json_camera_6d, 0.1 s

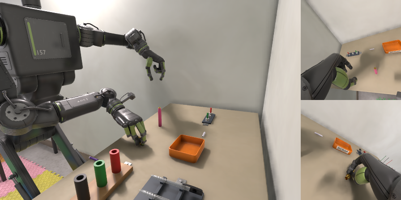R -35 151 628, 34 94 6, 60 -17 -78, 0, tips -1 47 119, 21 48 122, 9 60 127, -10 43 56, -22 42 51. L 28 -105 805, 3 99 11, -100 2 10, 17, tips 15 -25 124, 15 -69 125, 6 -44 74, -10 -40 66, -22 -39 60. Base. Camera 1087, -4 -96 -27
{"right": {"position": [-0.035, 0.151, 0.628], "rotation": [0.724, -0.297, 0.623, 0.601, -0.170, -0.781], "gripper": 0.000, "thumb": [-0.001, 0.047, 0.119], "index": [0.021, 0.048, 0.122], "middle": [0.009, 0.060, 0.127], "ring": [-0.010, 0.043, 0.056], "little": [-0.022, 0.042, 0.051]}, "left": {"position": [0.028, -0.105, 0.805], "rotation": [-0.094, 0.108, -0.990, -0.995, 0.016, 0.097], "gripper": 0.017, "thumb": [0.015, -0.025, 0.124], "index": [0.015, -0.069, 0.125], "middle": [0.006, -0.044, 0.074], "ring": [-0.010, -0.040, 0.066], "little": [-0.022, -0.039, 0.060]}, "base": [0.000, 0.000, 0.000]}

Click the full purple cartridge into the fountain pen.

{"right": {"position": [-0.035, 0.153, 0.629], "rotation": [0.724, -0.297, 0.623, 0.603, -0.166, -0.780], "gripper": 0.019, "thumb": [0.011, 0.027, 0.124], "index": [0.023, 0.067, 0.125], "middle": [0.007, 0.069, 0.125], "ring": [-0.010, 0.040, 0.062], "little": [-0.022, 0.040, 0.056]}, "left": {"position": [0.028, -0.105, 0.805], "rotation": [-0.094, 0.108, -0.990, -0.995, 0.016, 0.096], "gripper": 0.016, "thumb": [0.015, -0.025, 0.124], "index": [0.015, -0.068, 0.125], "middle": [0.006, -0.044, 0.074], "ring": [-0.010, -0.040, 0.065], "little": [-0.021, -0.039, 0.059]}, "base": [0.000, 0.000, 0.000]}
